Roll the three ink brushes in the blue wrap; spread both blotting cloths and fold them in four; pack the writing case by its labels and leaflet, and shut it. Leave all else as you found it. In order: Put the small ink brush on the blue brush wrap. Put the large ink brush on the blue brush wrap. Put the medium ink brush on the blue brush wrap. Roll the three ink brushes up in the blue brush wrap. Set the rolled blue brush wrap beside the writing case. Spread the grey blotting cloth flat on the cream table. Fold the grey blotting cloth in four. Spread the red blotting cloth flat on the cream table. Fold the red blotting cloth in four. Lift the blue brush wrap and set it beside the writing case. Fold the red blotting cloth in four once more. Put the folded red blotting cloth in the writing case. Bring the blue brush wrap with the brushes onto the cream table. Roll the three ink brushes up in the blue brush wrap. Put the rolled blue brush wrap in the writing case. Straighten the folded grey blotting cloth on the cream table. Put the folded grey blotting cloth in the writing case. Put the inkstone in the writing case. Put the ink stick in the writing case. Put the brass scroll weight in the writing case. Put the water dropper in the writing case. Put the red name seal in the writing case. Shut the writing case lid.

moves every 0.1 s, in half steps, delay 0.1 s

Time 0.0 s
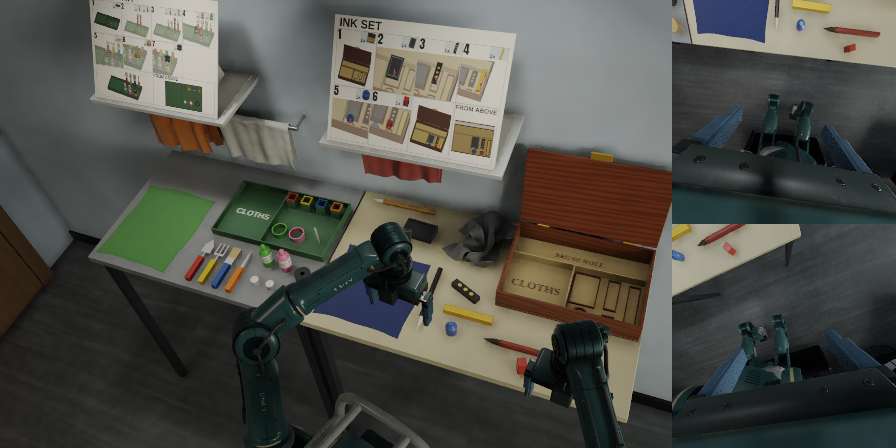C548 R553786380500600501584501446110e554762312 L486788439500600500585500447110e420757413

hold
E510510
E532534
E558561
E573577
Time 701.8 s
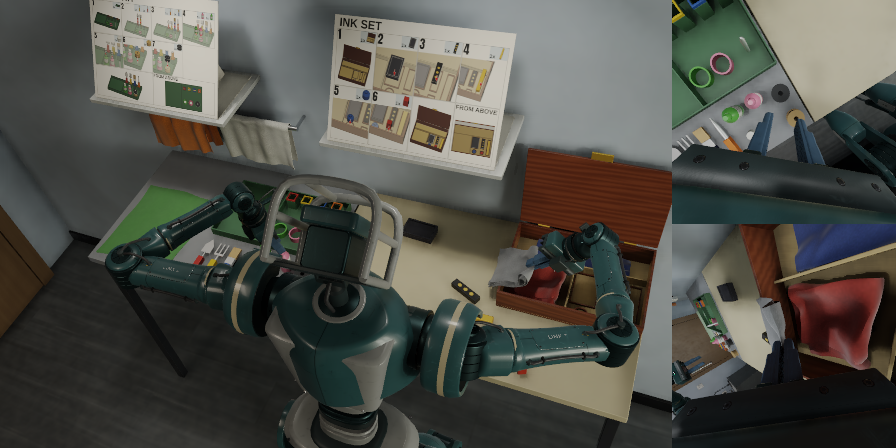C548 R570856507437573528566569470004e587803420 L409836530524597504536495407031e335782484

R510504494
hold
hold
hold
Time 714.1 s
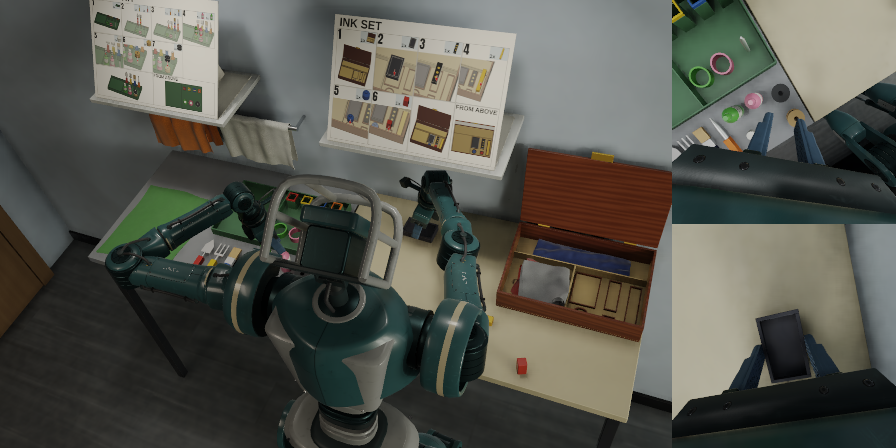C548 R504873564477597512547500588056e525804484 L410836530524597504536495407031e335782484

R504474494
R504480494
R503490497
hold
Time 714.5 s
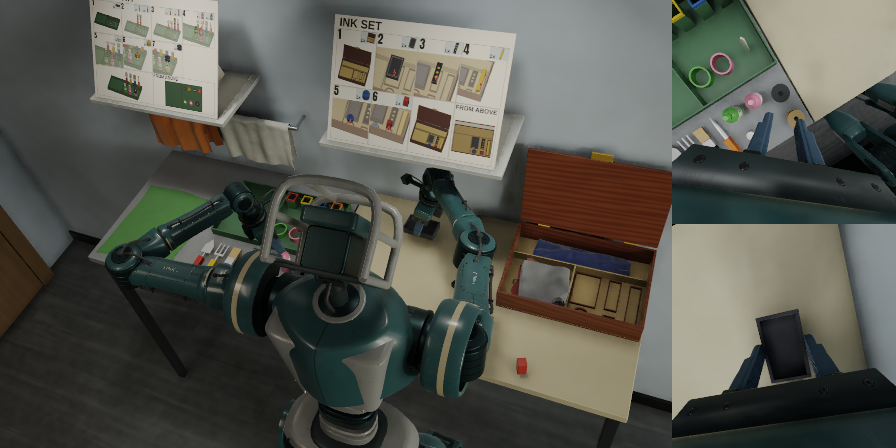C548 R505869562477597512548500588056e530803483 L410836530524597504536495407031e335782484

hold
hold
hold
R507492491502502499500
R515488479500506500500e556498484
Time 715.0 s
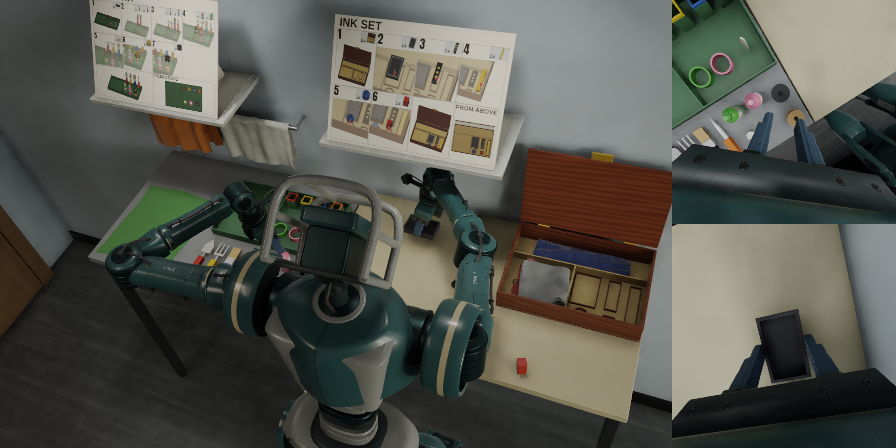C548 R505869562477597512548500588056e532803482 L409836530524597504536495407031e335782484

R526484468500508500500e573494478
R527482464500510500500
R528482461500510500500
R532480460498510501500
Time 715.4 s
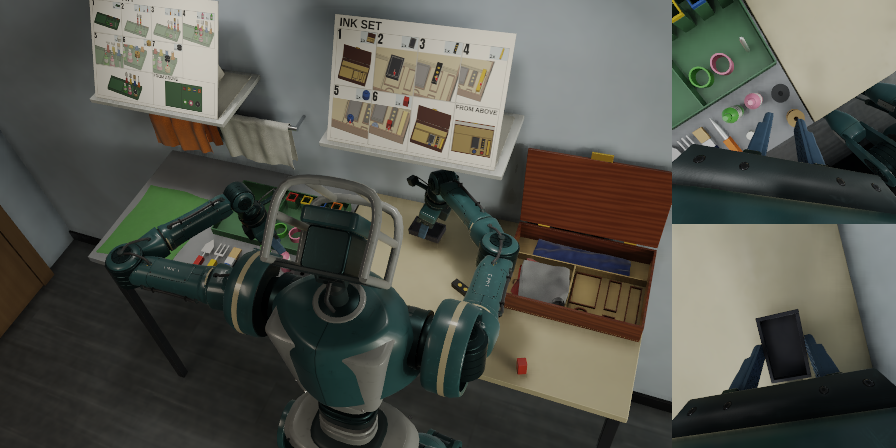C548 R510866556479597514553499585056e547802477 L410836530524597504536494407031e335782484

R533478457498512501500
R534478455500514500500
R536480456500514500500
R539482457501514502500
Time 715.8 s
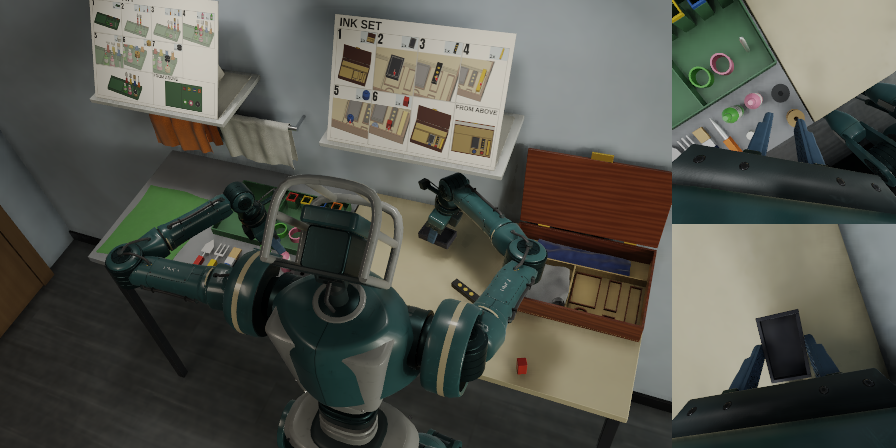C548 R516862547480597516561499579056e560802469 L409836530525597504536494407031e335782484

R539484457500518500500
R540484454500520500500e549488455
R541482452498524501500e548484453
R544482448498526501500
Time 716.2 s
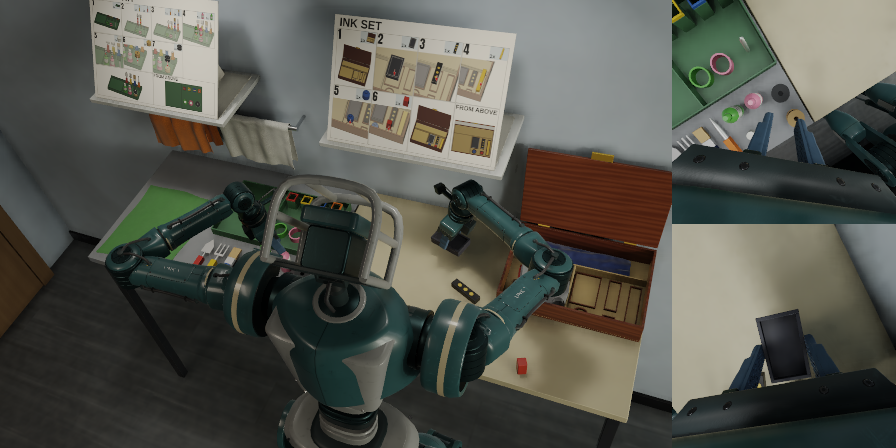C548 R526858536482597519573500569056e570799459 L409836530524597504536494407031e335782484

R546484448500528500500
R549484449500530500500
R551486450500532500500
R555488453498532501500
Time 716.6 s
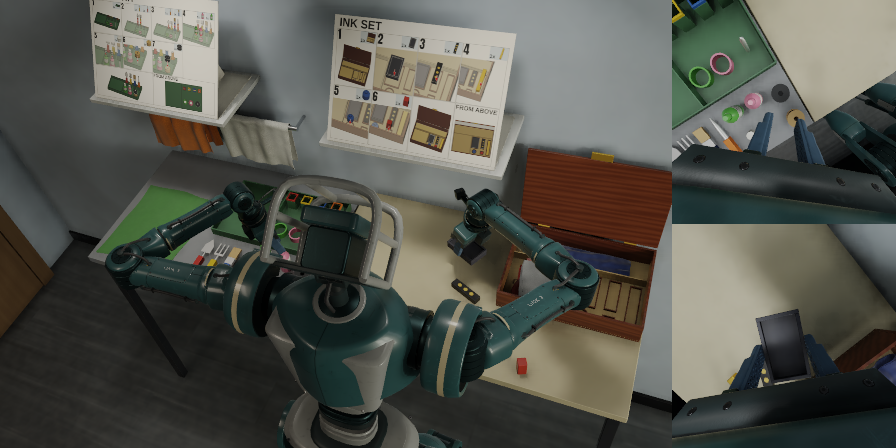C548 R535855527486597522584500554056e579798447 L410836530525597504536494407031e335783484

R557490458498532501500
R558492462500532500500
R562496465500530500500
R564498471500530500500e519486454
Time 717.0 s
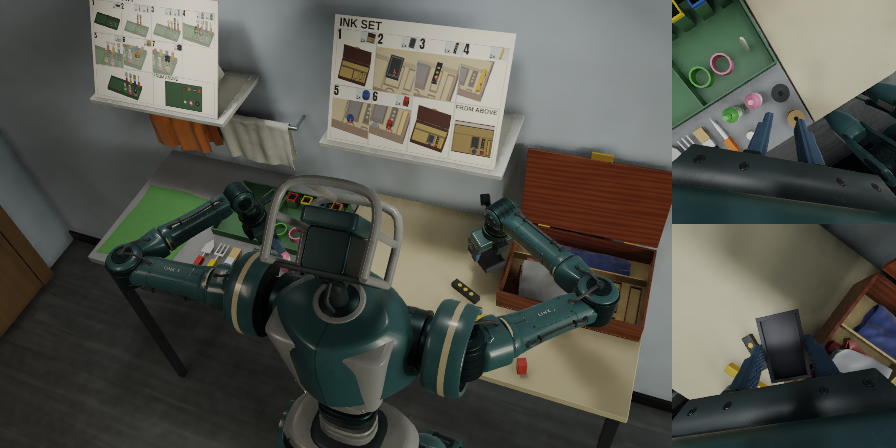C548 R547854518491597525594500533056e585797435 L409836530524597504536494407031e335783484

R566500472497532499500
R569498473499532498500
R569498473499532498500
R569498473500532500500
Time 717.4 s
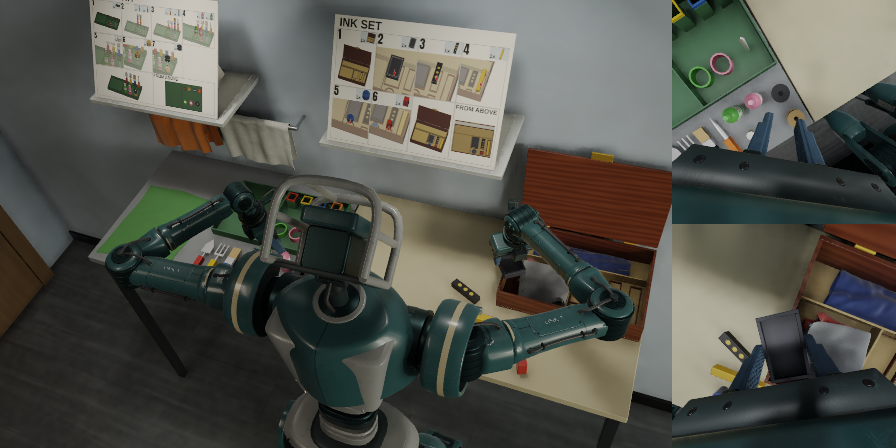C548 R561854512498597525599499511056e588794426 L409836530524597504536495407031e335783484

R569498473500532500500
R569498473502530499500
R566498476502526499500
R564500477500524500500
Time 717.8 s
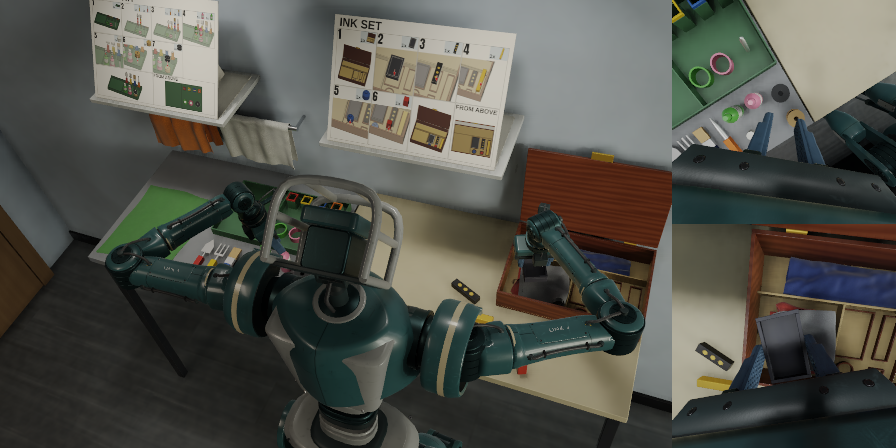C548 R575854507504597526599499489056e589794418 L410836530524597504536495407031e335783484

R563500480501522502500
R562502482501522504500
R564506483501520504500
R563510486501520504500
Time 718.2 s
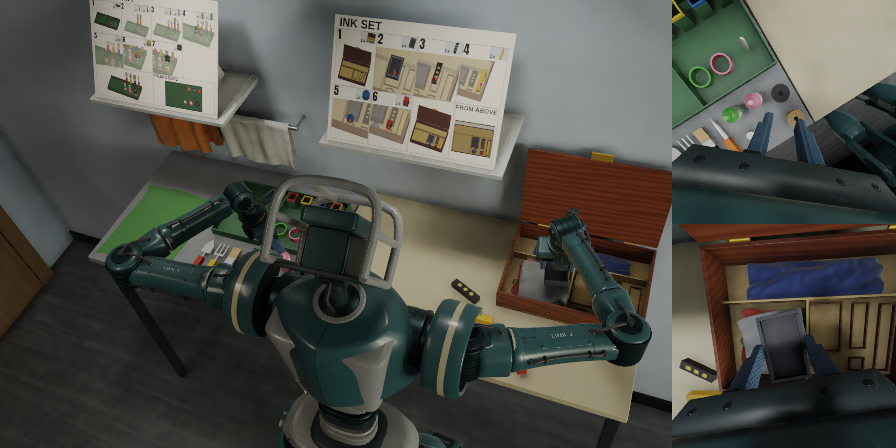C548 R588854503506597525596502473056e589793413 L410836530524597504536495407031e335783484

R561512487501518504500e502492493
R553514488501516504500e501496497
R544514491501510502500
R531518492501506502500
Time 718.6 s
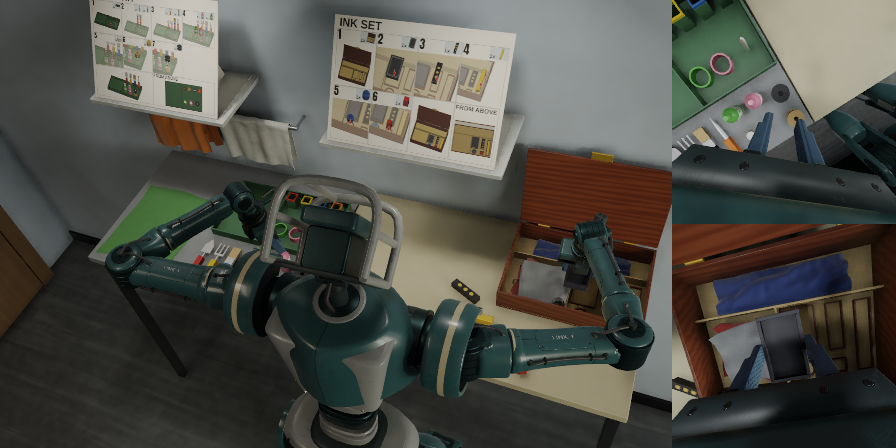C548 R600858500506597525592504461056e590793412 L410836530524597504536495407031e335782484

R520520496501504502500
R512526497501502504500
R506530498502500506500
R506532498505500507500
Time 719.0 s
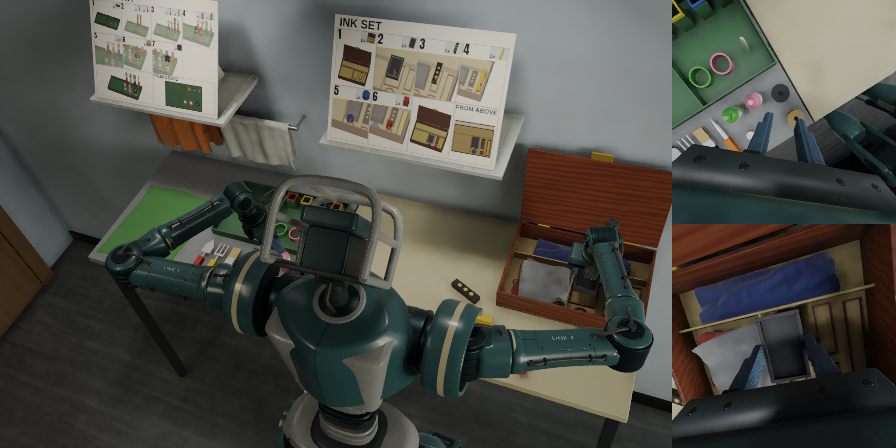C548 R604863499504596526591507459056e589795412 L409836530524597504536495407031e335782484

R504528499504500505500
R504520499502500506500
R502510499
hold
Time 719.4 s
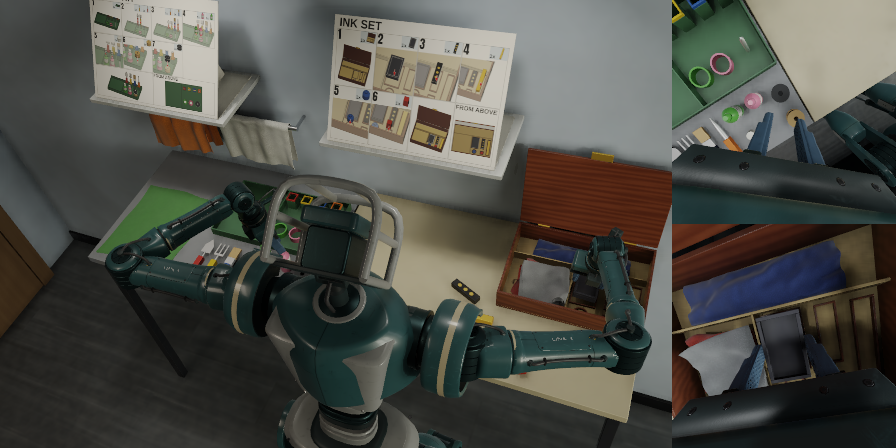C548 R605868499500596528591511459056e589796412 L410836530524597504536495407031e335782484

hold
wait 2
R500500500
R500504500
R500506500503500501500
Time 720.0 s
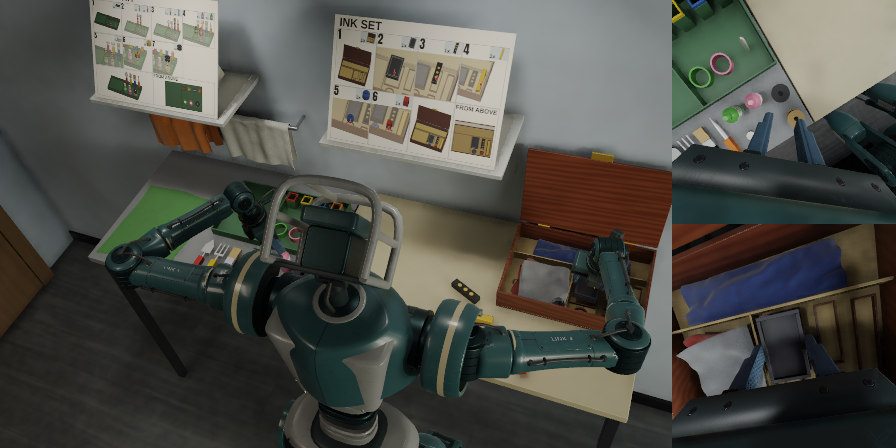C548 R605869499500596528591512459056e589797412 L410836530524597504536495407031e335782484

R500508500
R500508500503500501500
R500508500501500502500
R500506500501500502500
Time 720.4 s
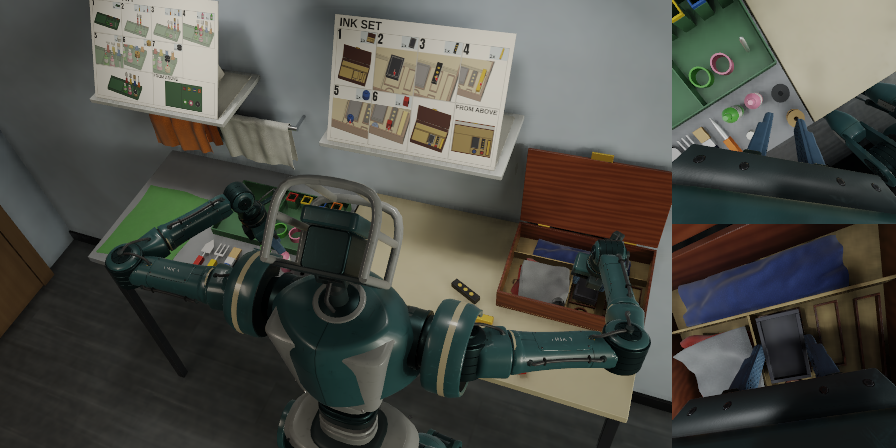C548 R605871499499596529591513460056e589797412 L410836530524597504536495407031e335782484

R501504502
hold
hold
hold
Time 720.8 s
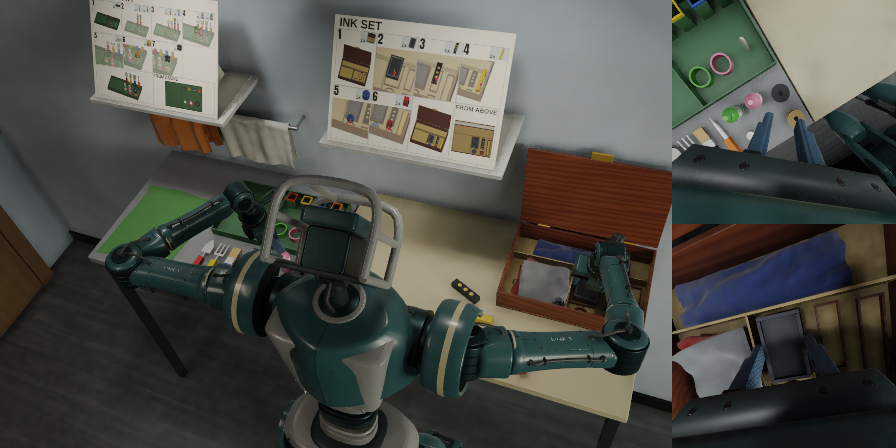C548 R605872499499596529591514460056e589798413 L410836530524597504536495407031e335782484

hold
R497500499499500498500
hold
R500500500499500498500
R500498500
hold
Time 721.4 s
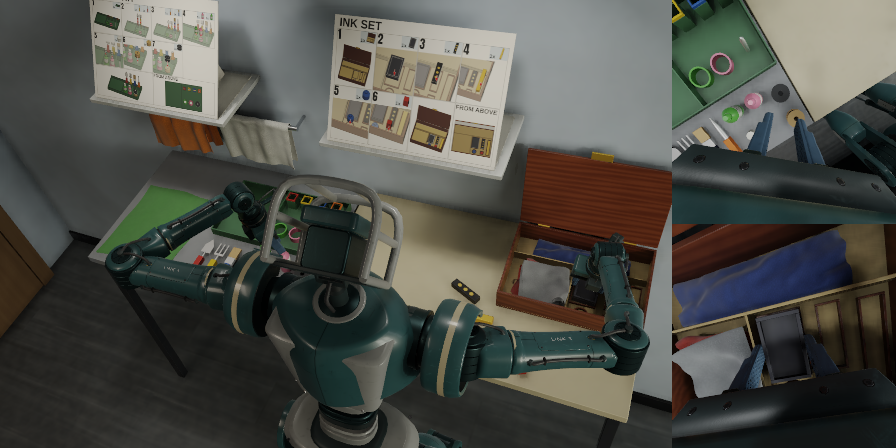C548 R605872499500596529591512460056e589798413 L410836530524597504536495407031e335782484

hold
hold
R500500500500500500510
R500500500500500500505
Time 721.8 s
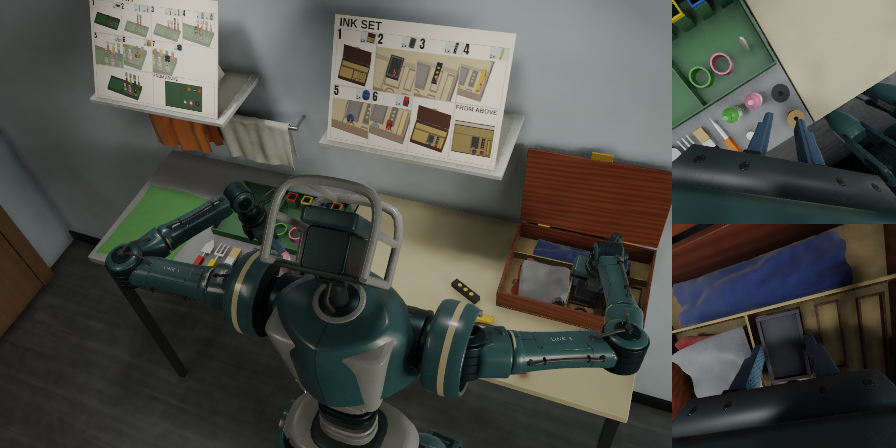C548 R606872499500596529591512459060e589798413 L410836530524597504536495407031e335782484

hold
hold
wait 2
R498494501
R497488499
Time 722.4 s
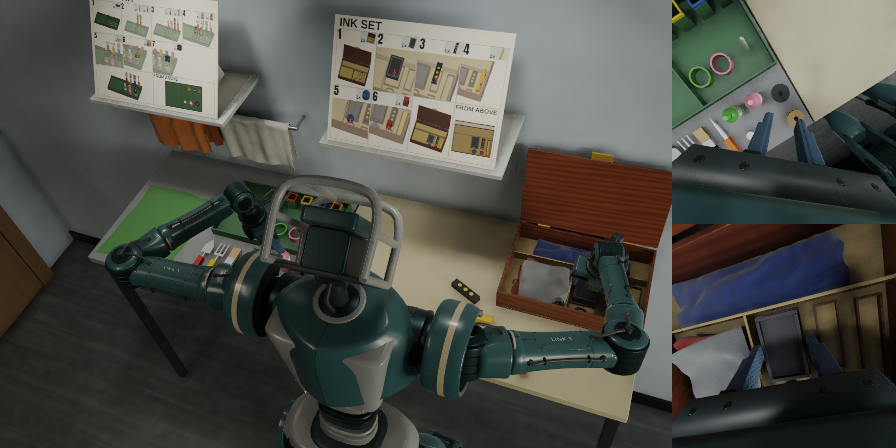C548 R606872499500596528591512460060e589798413 L410836530524597504536495407031e335782484

R499482498
R499478496
R500478494
R500478494498498501500
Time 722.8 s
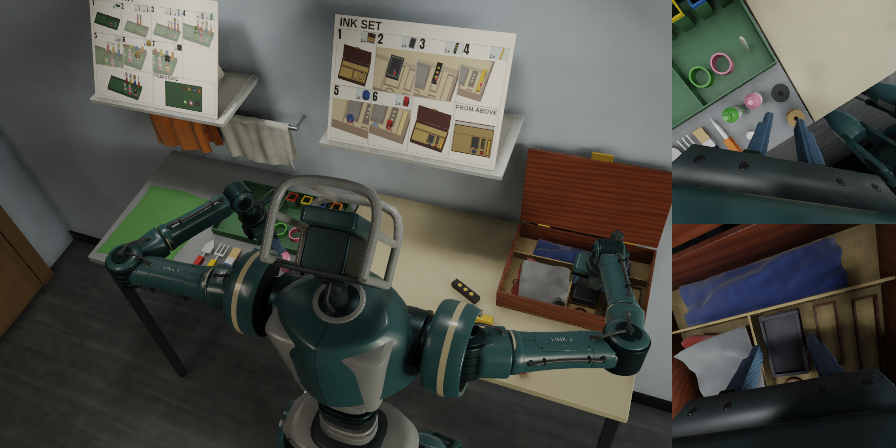C548 R605869499500596529591512460061e589796411 L409836530524597504536495407031e335782484

R497472493496496500500
R494466490492494497497
R492464490492492497500
R490468491492492497500
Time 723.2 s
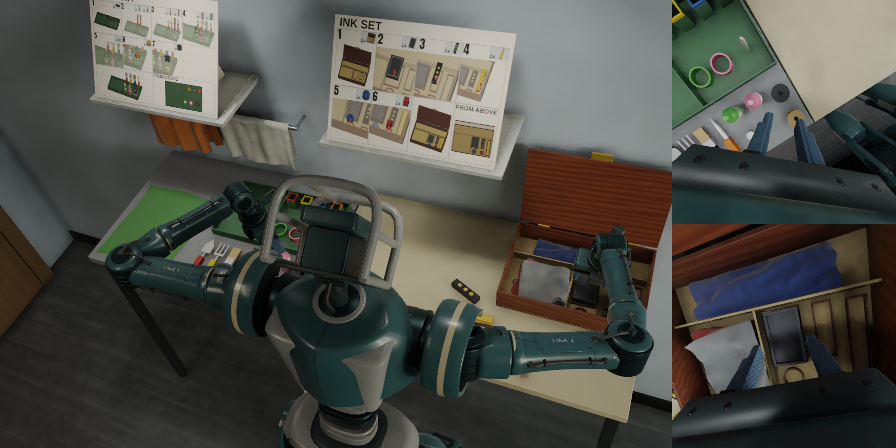C548 R605862497501597526592509462058e589794410 L409836530524597504536495407031e335782484

R494480496495494498500
hold
hold
hold
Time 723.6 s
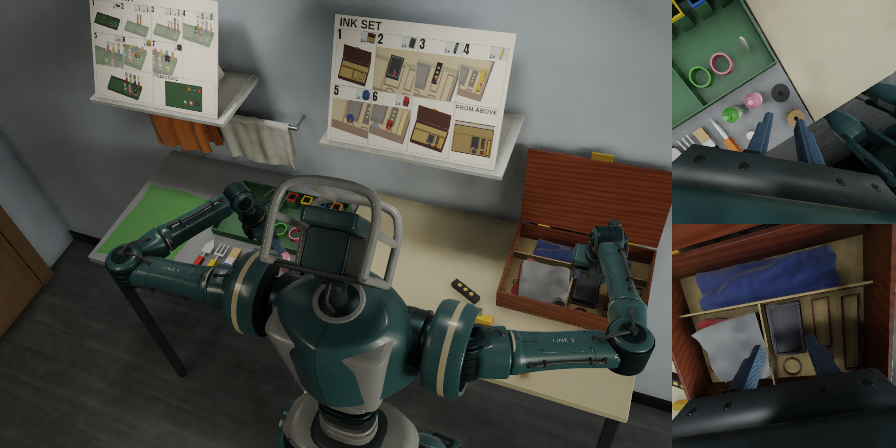C548 R604859496501597523593507465058e589793410 L409836530524597504536495407031e335782484

R484498502497494499500
R467494504495488498497
R455490507495484498500e501494513
R450490509495484498497e501492513
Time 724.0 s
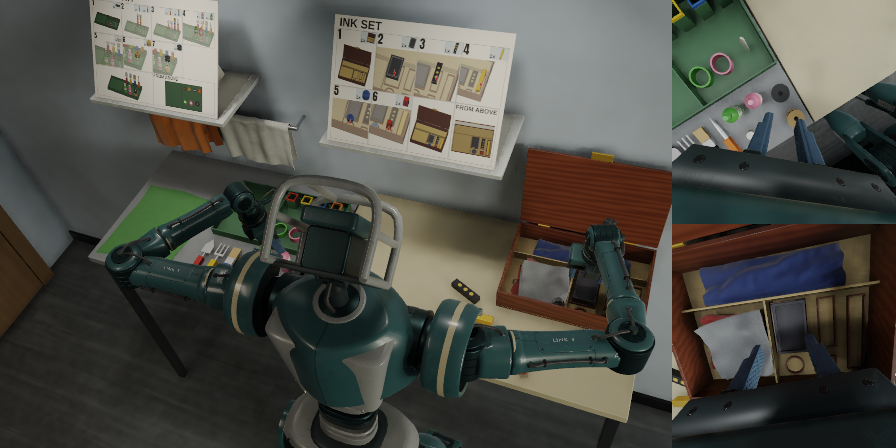C548 R599858497501598521595505470055e590793411 L409836530524597504536495407031e335782484

R443490509495480498500
R439490509492478497497
R435490510492478497500
R435490510492476497500
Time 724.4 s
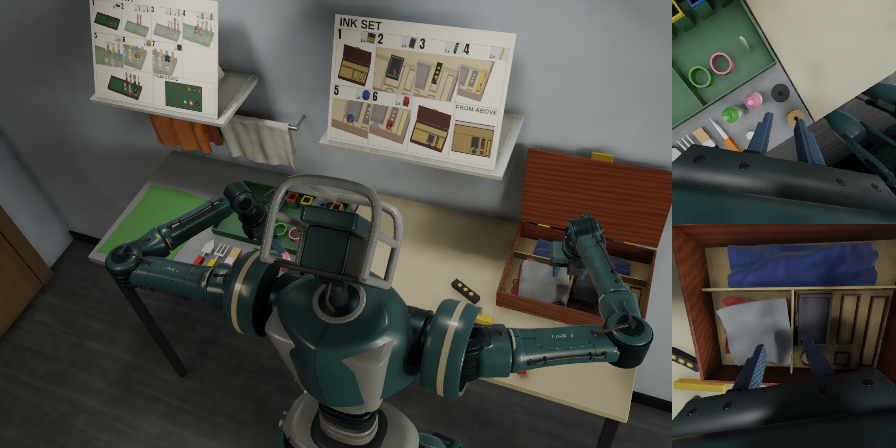C548 R588856499500599516599502484050e589792415 L409836530524597504536495407031e335782484

R435492510493476498500
R437496510493476498496
R437500510495476498500
R437502510495474498500
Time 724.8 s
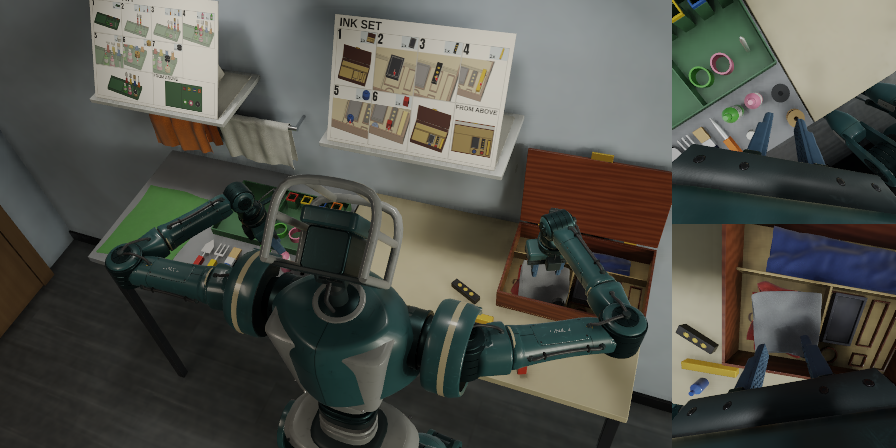C548 R574854501500599511600500501046e589793421 L409836530524597504536495407031e335782484

R437502510495474498500e494498534
R433502509495472498497
R433502509497472497500
R433506509495472498500
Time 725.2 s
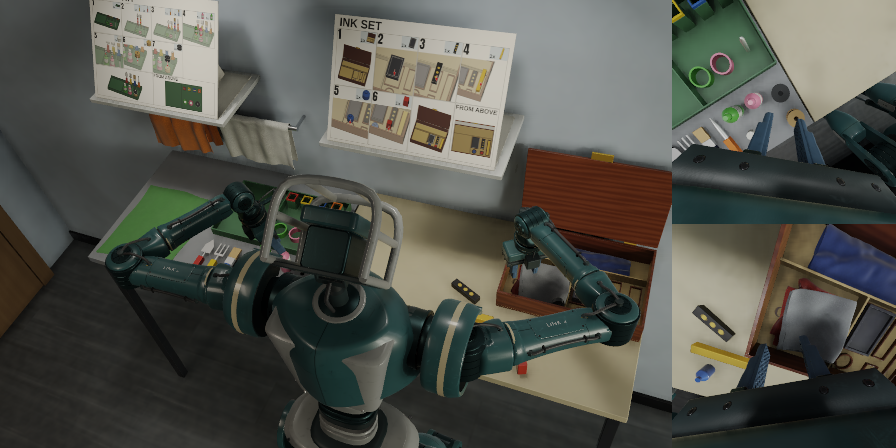C548 R559855503500600508597498523043e587794429 L409836530524597504536495407031e335782484

R436508508496472500500
R439508509496474500497
R443506509497476499500
R447508508497478499500
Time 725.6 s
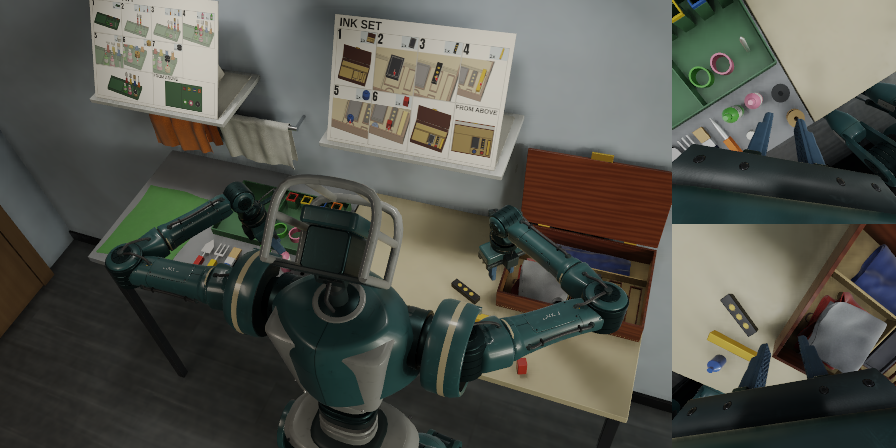C548 R547856505500600505592498539040e584796437 L409836530524597504536495407031e335782484

R454514507496480500500
R456520509496482500500
R458526508497484499500
R460534507497486499497
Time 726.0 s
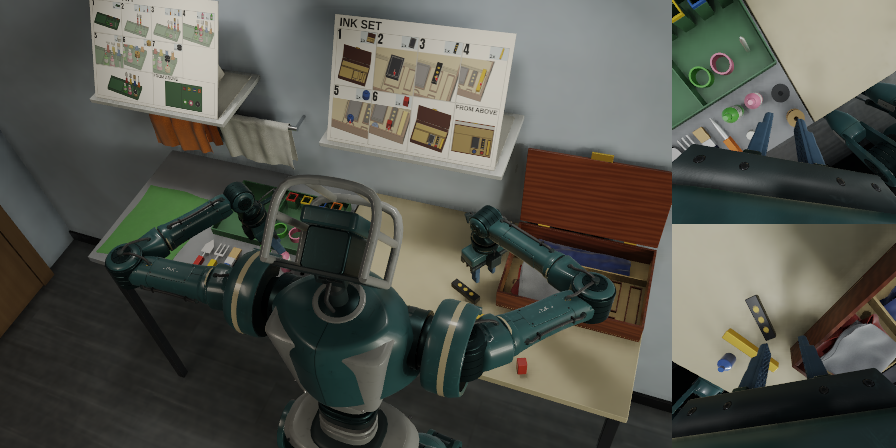C548 R537859506500600502585499552040e580798444 L409836530524597504536495407031e335782484

R464536508498486501500e481512529
R469536508498488501497
R476528505498490501500
R482522503498492501500
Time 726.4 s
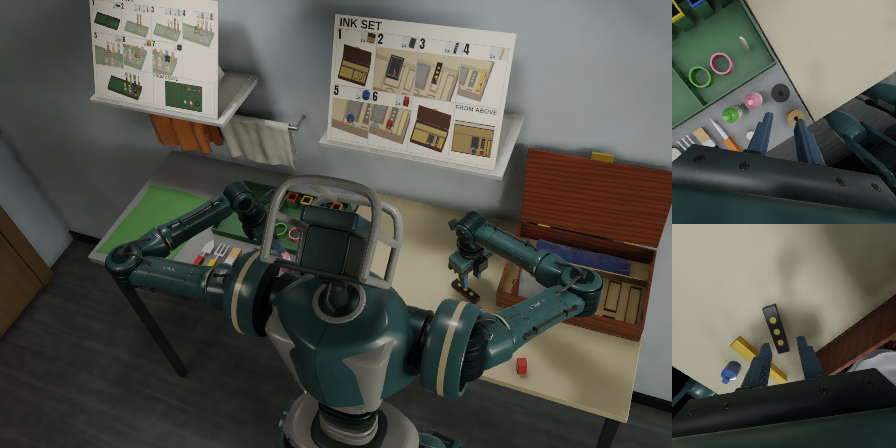C548 R530867508500600501580500560036e577801450 L409836530524597504536495407031e335782484

R490512502
hold
hold
hold
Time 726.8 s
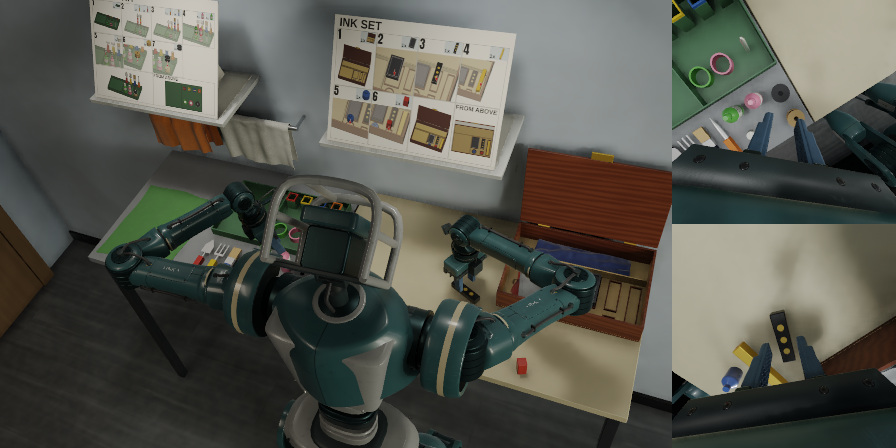C548 R528869508500600500579500562036e576802451 L409836530524597504536495407031e335782484

R500508500
R499518498500498500497
R499528498
R499530498
R499526498
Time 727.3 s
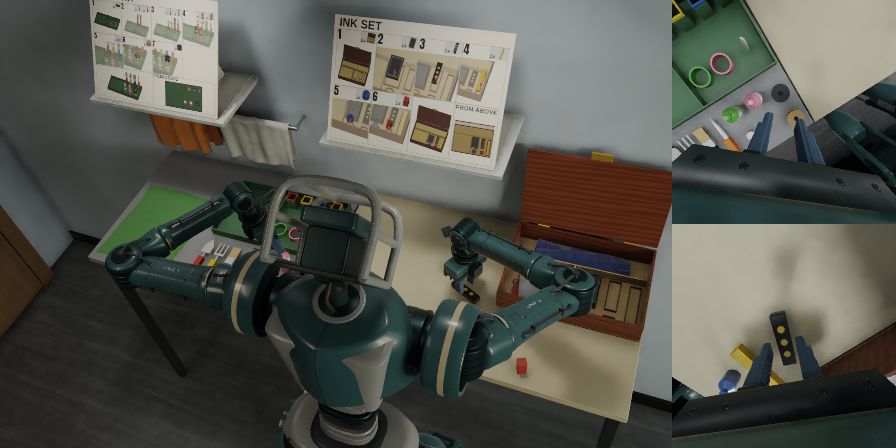C548 R528873508500600500578500563033e575804450 L409836530524597504536495407031e335782484

R499518498500498500500
R499510498
R500504500
hold
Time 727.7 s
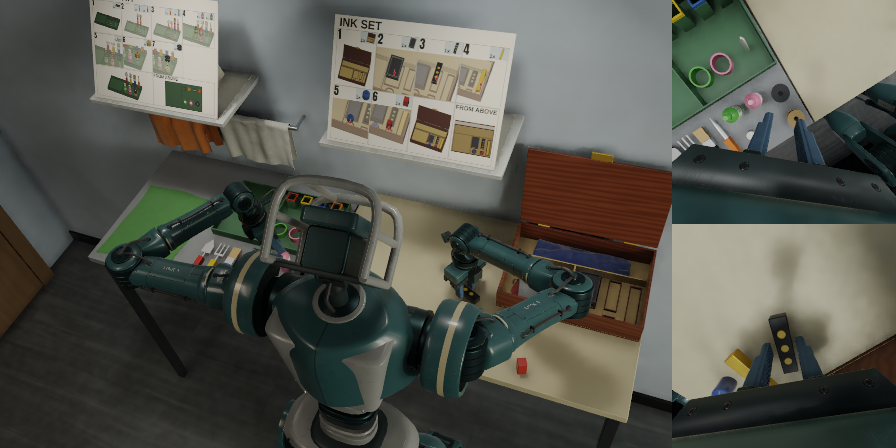C548 R528876508500600500577500563033e575806450 L409836530524597504536495407031e335782484

hold
R500500500500500500467
hold
hold
hold
